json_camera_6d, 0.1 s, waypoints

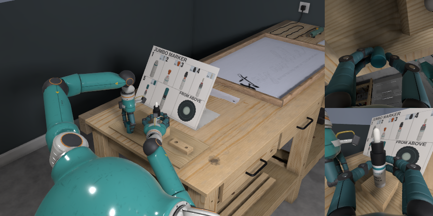R -24 38 1520, 5 -46 88, 100 2 -5, 25, tips 0 -22 145, 12 20 146, -12 21 146. L -145 81 1586, 2 86 50, 39 46 -80, 26, tips 0 22 146, 12 -20 148, -12 -22 147. Camera 914, 0 -86 -51
{"right": {"position": [-0.024, 0.038, 1.520], "rotation": [-0.005, -0.886, -0.464, 0.999, 0.020, -0.049], "gripper": 0.025, "thumb": [0.000, -0.022, 0.145], "index": [0.012, 0.020, 0.146], "middle": [-0.012, 0.021, 0.146]}, "left": {"position": [-0.145, 0.081, 1.586], "rotation": [0.922, -0.207, 0.328, 0.388, 0.458, -0.800], "gripper": 0.026, "thumb": [0.000, 0.022, 0.146], "index": [0.012, -0.020, 0.148], "middle": [-0.012, -0.022, 0.147]}}

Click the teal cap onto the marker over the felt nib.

{"right": {"position": [-0.025, 0.038, 1.521], "rotation": [-0.004, -0.889, -0.458, 0.999, 0.021, -0.048], "gripper": 0.010, "thumb": [0.000, 0.006, 0.132], "index": [0.012, -0.001, 0.137], "middle": [-0.012, -0.002, 0.136]}, "left": {"position": [-0.145, 0.056, 1.571], "rotation": [0.922, -0.207, 0.328, 0.388, 0.457, -0.800], "gripper": 0.009, "thumb": [0.000, 0.009, 0.141], "index": [0.012, -0.012, 0.144], "middle": [-0.012, -0.010, 0.144]}}
